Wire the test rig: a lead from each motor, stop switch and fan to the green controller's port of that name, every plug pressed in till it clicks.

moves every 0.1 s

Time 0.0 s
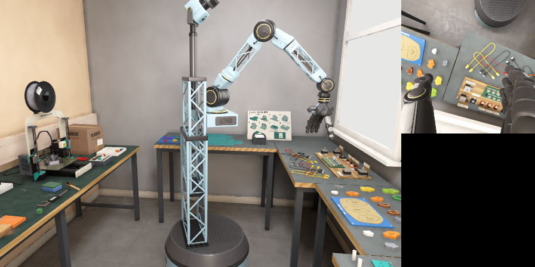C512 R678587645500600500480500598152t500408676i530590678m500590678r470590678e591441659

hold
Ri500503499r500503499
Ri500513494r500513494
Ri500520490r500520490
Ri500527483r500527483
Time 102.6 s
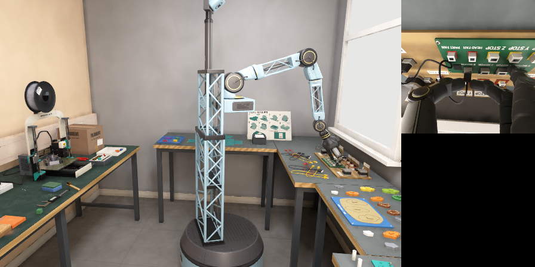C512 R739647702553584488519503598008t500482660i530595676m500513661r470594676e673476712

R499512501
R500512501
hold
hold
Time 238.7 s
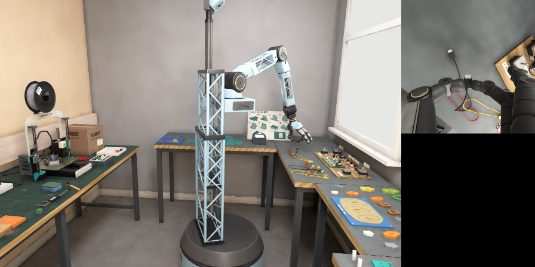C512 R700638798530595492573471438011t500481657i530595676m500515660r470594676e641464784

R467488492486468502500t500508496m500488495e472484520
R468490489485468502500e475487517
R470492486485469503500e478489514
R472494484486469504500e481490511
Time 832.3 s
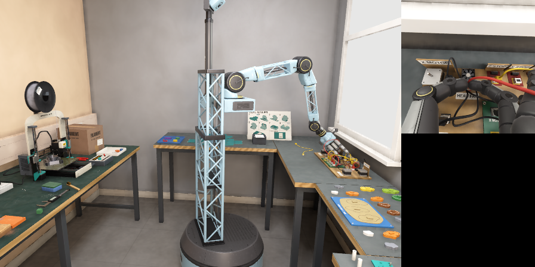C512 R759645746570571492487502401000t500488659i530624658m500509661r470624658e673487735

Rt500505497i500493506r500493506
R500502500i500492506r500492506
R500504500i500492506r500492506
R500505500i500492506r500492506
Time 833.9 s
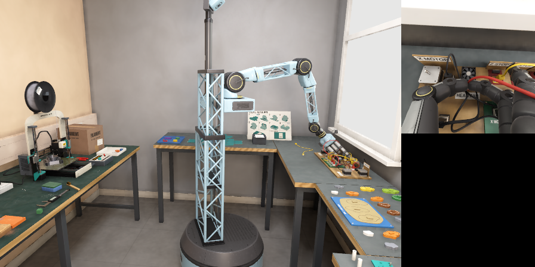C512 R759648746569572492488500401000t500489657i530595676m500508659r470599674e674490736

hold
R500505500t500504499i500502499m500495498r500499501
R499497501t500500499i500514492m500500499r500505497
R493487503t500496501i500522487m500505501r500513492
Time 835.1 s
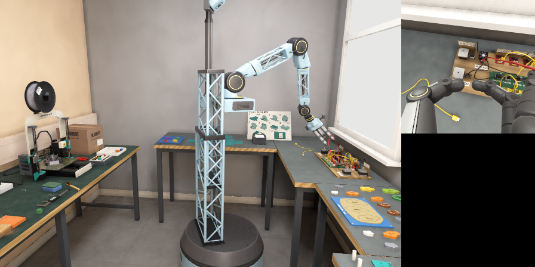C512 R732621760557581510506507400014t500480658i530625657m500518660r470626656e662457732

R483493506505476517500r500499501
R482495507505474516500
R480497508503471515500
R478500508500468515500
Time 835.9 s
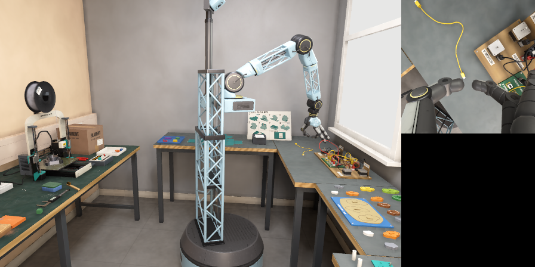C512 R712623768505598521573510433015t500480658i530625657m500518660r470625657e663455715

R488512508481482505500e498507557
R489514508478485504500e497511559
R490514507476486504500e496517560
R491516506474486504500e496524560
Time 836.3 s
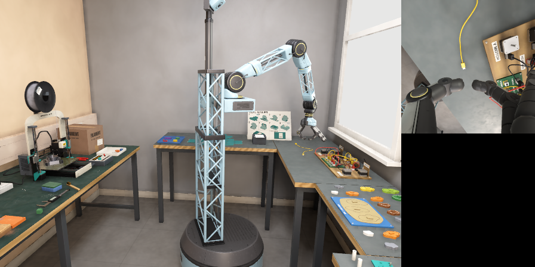C512 R707629770497599490587497450015t500480658i530625657m500518660r470625657e662459738

R490519507469486504500e498537561
R491520508466487504500e499549561
R491521507466489504500e494556565
R492522506469490503500e488558564
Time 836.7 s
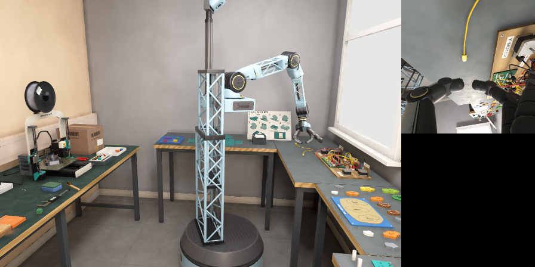C512 R703637772497584447594485471015t500480658i530625657m500518660r470625657e661477762

R493521505475493502500
R495519504482495501500
R498511501490497501500
hold
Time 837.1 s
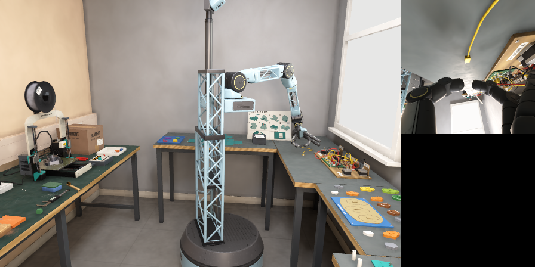C512 R702643773499571429596481480015t500480658i530625657m500518660r470625657e657495778

R500500500
hold
hold
R502511500500499500500
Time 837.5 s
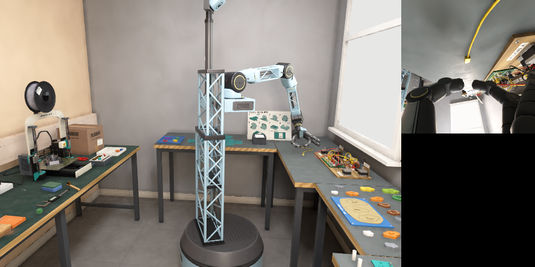C512 R702643773500571429596481481015t500480658i530625657m500518660r470625657e657496779

R503521499499497500500
R503525500498496500500
R503522501499497500500
R502513500500498500500
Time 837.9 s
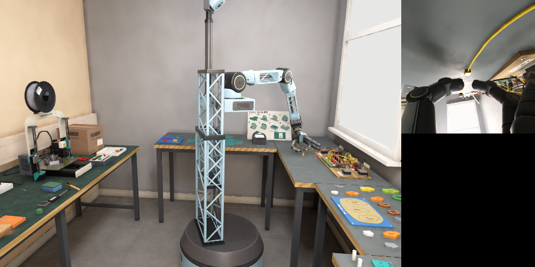C512 R703653773502569428597481485015t500480658i530625657m500518660r470625657e657505781

hold
hold
hold
R501509500
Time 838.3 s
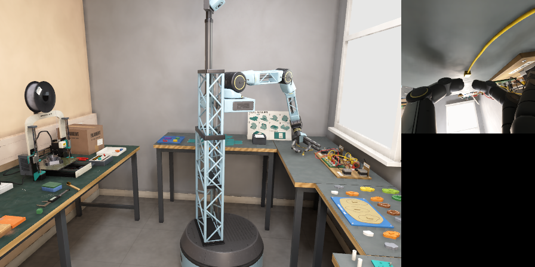C512 R703654773503570428597481486015t500480658i530625657m500518660r470625657e657506781

R503517499e501517500
R502514499e502514498
Re502504497
hold
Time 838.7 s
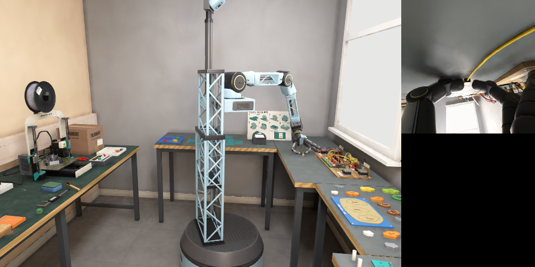C512 R704658773503570428597481485015t500480658i530625657m500518660r470625657e657511781

hold
R499503499500501503500
R499503499500503506500
R500503499500503505500i500499501
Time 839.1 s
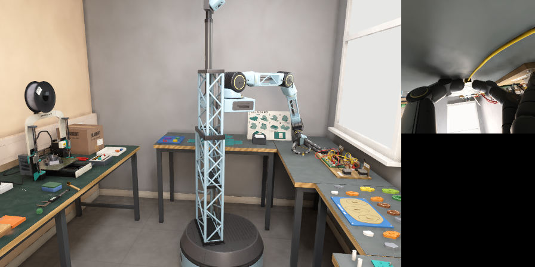C512 R704658773499570429597484483015t500480658i530628654m500518660r470625657e658512779

hold
hold
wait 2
R501503497t500502500i500496503m500498500
Rt500505500i500497503m500495500
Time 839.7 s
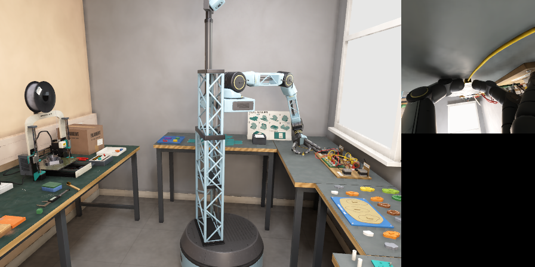C512 R704658773500570429597483483013t500481658i530627654m500517660r470625657e658512779

hold
Rt500504500m500495500
R501503497t500504500m500495500
Rt500505496i500496504m500490494r500498502
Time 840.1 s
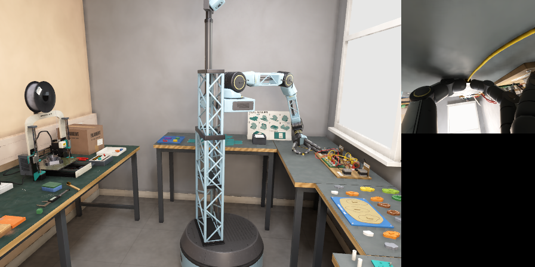C512 R704658773500570429597483484006t500484658i530627655m500514662r470625657e658512779

Rt500511492i500492507m500480486r500495505
Rt500516488i500491508m500472478r500491508
Rm500472479r500491507
Rt500519488i500492507m500471480r500492506
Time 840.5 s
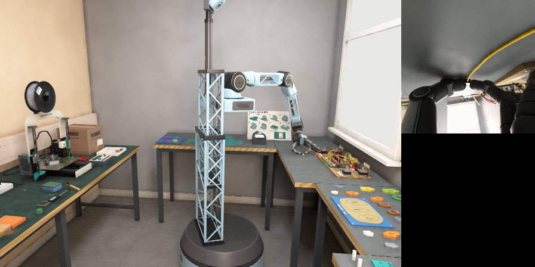C512 R704658773501570429597483484006t500484659i530626656m500513660r470615665e658512780

R500503497t500519487r500492506
R500500497r500492505
R499496497r500492505
R499489497
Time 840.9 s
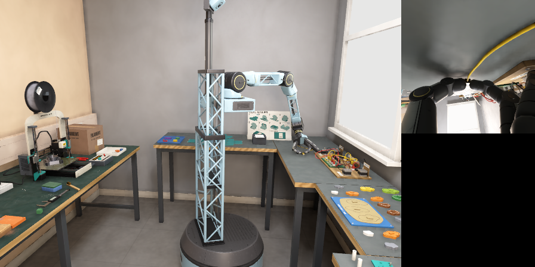C512 R704656773499570429597484484006t500484659i530623658m500513660r470606671e658511779

R499485498i500493506r500494503
R500489499t500518487i500492506m500473481r500494503
R499496500t500515490i500492506m500478486r500493504
Rt500512492i500492506m500483490r500492504
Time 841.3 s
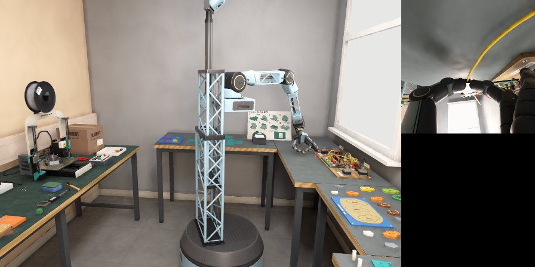C512 R704653773497570429598486482006t500484659i530613666m500513660r470599675e659507778

Rt500510494i500492505m500486492
R499498498i500492505r500498501
R493490493501502501500i500492505r500499500
R485481486504503501500i500492505
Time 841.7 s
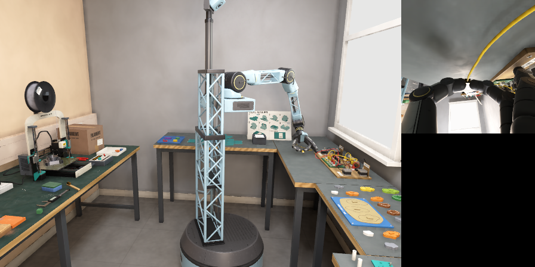C512 R702650771495571429597487481006t500484659i530604672m500513660r470594677e659505777

R478475475508506501500t500511493i500494503m500484491e508450473
R474475466511509501500t500513492i500498501m500482489e512446459
R475478460513512502500t500514490i500499500m500479487
R476481457514514502500t500516489i500498500m500476485
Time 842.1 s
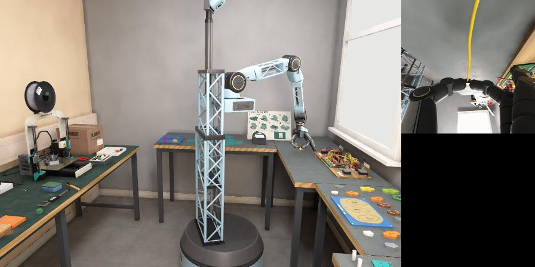C512 R691641757486581443594493466006t500484659i530599675m500513660r470594677e663483762

R477484453514515502500t500518487m500474482
R479486451514515502500t500519486i500496501m500472480
R482489450513516501500e507470429
R484492449513517500500i500498501e504475432
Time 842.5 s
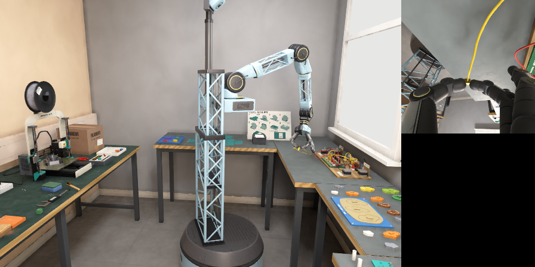C512 R682635736475590464584503446006t500484659i530595676m500513661r470594677e666467736

R486494447512517499500
R488495447510517498500e497482439
R489496446509518497500e494484441
R490496447508518495500t500517488i500498501m500476484r500499500e491485441
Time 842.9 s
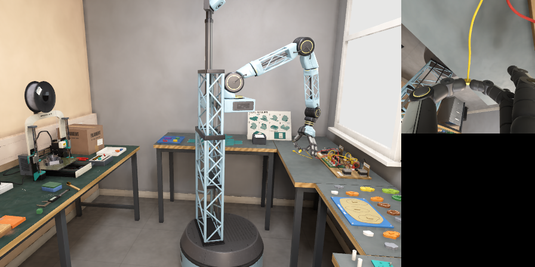C512 R677634714472595485568509427006t500484659i530594676m500513661r470594677e665458710

R490496447506517494500t500516489i500499501m500477485e489486443
R491496447505517492500t500513491i500497501m500481488r500498501e486486447
R492497447504517489500t500510493m500486492r500498501e483485453
R493496447503517487500i500499500r500499500e481485459
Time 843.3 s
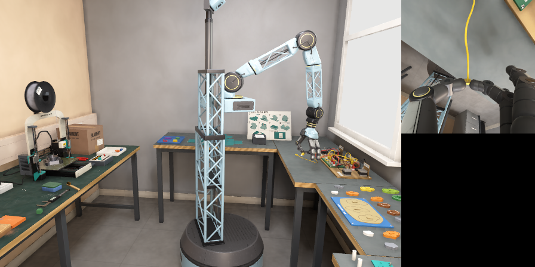C512 R674632692483599498549507413006t500484659i530591677m500513661r470592677e660452688

R493495448502516486500i500502499r500501499e481486465
R494495448501516484500r500502499e482487469
R495496448500516482500r500502499
R496496448500516480500t500512492i500502500m500483490r500502500
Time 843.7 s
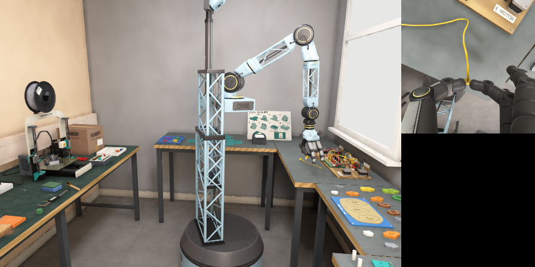C512 R672630670508600501527499404006t500484659i530593677m500513661r470593677e652447673

R501494449499515479500t500514491m500480488e486497473
R508491453499514478500t500515490m500478486r500501500e488500475
R522488467500513477500t500517488m500475483e493502483
R531486481500512478500t500519487m500473481e499504492
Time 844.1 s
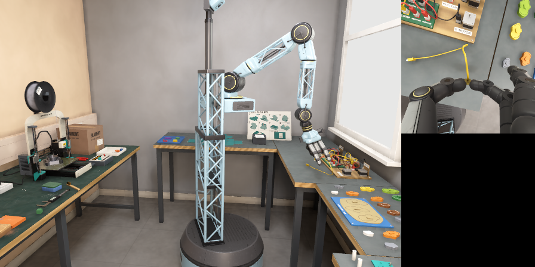C512 R679626652539592497506494400006t500484659i530595677m500513661r470595677e646446662

R524490493499507486500t500519486m500472480e502503499
R510496499
Rt500518487i500499500m500473482r500499500
R501500501500500499500t500515489i500497501m500478486r500497501
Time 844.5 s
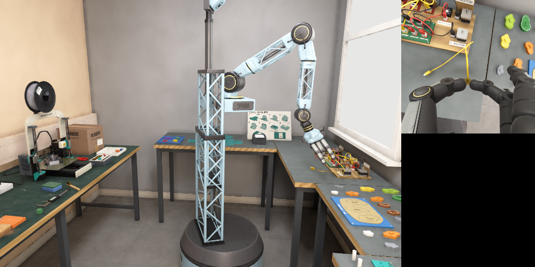C512 R684624651546589494501493400006t500484659i530594677m500513661r470594677e646447661

Rt500512492i500496502m500483490r500495502
Rt500510493i500497501m500486492r500497501
Ri500500499r500500499
Ri500502499r500502499
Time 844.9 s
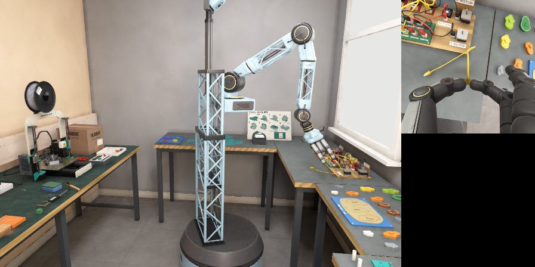C512 R684624651546588495501493400006t500484659i530591678m500513661r470591677e646447661

hold
Ri500502499r500503499
R507498503500502497500
R524492510500505488500
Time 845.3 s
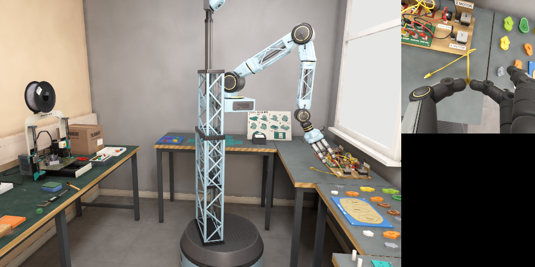C512 R686623652550587494498494400006t500484659i530593677m500513661r470594676e647447661

R538488517500508482500i500501500
R543486521500508480500t500512492m500483490
R543487523500506483500t500513491i500501500m500481488e517512520
R542489526500504489500t500515490m500478486e516506528
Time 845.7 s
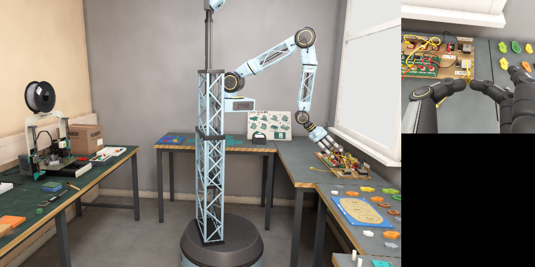C512 R705617661569572488487496401006t500484659i530595676m500513661r470594676e653451668

R542491530t500514491i500499500m500480488e512500530
R541492532
R539494533t500510493i500498501m500485492r500498501
R538496536m500486492r500499501
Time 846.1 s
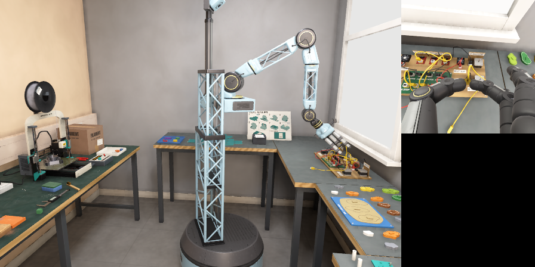C512 R722615675570570488486496401006t500484659i530593677m500513661r470593677e657451681

R537498538i500501500
R536499538r500501500
R535502538
R534505538e511511537
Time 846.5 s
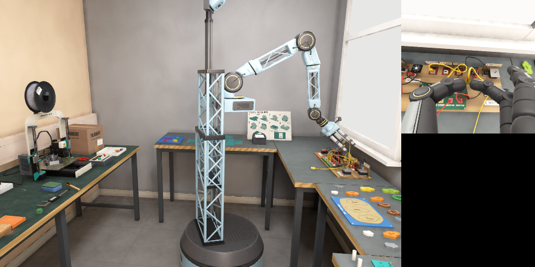C512 R738615692570570487486496401006t500484659i530594677m500513661r470594677e661453695

R533508538e512514538
R531513538t500511492m500483490
R527522534t500513491m500480488
R522534526t500515490m500478485
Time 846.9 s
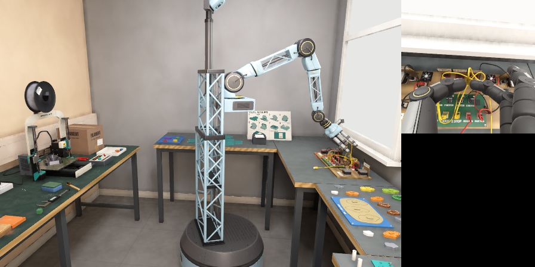C512 R750623707570570487486496401006t500484659i530594677m500513661r470594677e667461710

R515541517t500517489m500475483
R509543509t500518487m500472481
R506538503t500519486m500471479
R505528501
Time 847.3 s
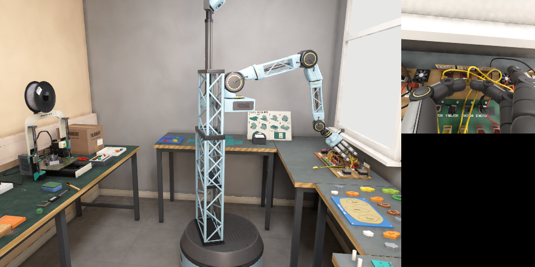C512 R754640711570570487486496401006t500484659i530594677m500513661r470594677e673478714

R509517499
R518507498t500519487m500472481e503512502
R520502498t500515489i500498501m500477485r500498501e502509503
R512500499t500512492i500496501m500482489r500497501e501504502
